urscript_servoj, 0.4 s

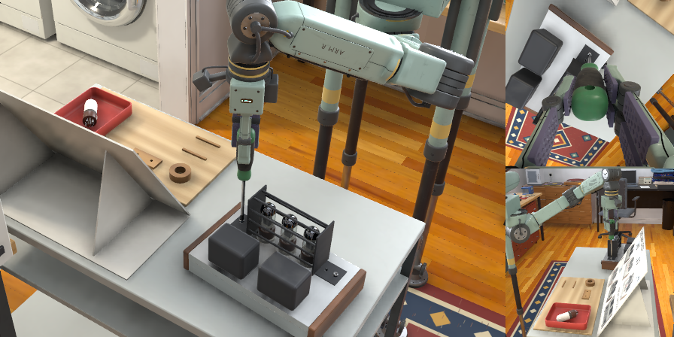R joints -37 112 68 83 69 112 11, 726 -75 227, 1 0 -100, -91 -42 -1, 31. Torso joints 607. Base. Camera 1631 356 1037, -69 -32 -65, -45 89 4
servoj([-0.6479, 1.9565, 1.1943, 1.4501, 1.2096, 1.9610, 0.1915])
rq_move(189)
set_torso([0.607])
set_base([0.000, 0.000, 0.0000])

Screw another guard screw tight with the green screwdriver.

servoj([-0.6508, 1.9559, 1.1975, 1.4578, 1.2041, 1.9608, 1.1472])
rq_move(214)
set_base([0.000, 0.000, -0.0001])
